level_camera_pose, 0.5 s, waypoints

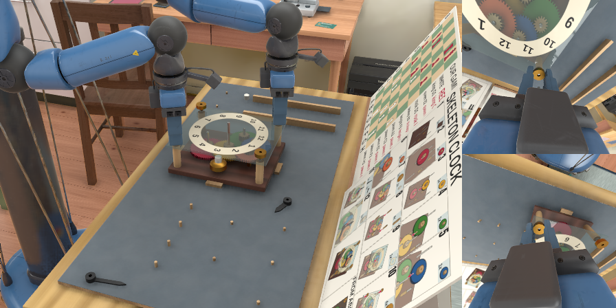R -121 580 929, 0 100 0, -15 0 99, 23. L 109 581 1013, 1 100 0, 1 0 100, 24. Base. Camera 685, 0 56 83, 100 0 0
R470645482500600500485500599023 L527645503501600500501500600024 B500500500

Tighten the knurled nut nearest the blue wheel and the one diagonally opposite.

R470645482500600500484500599000 L527645503500600500544500590000
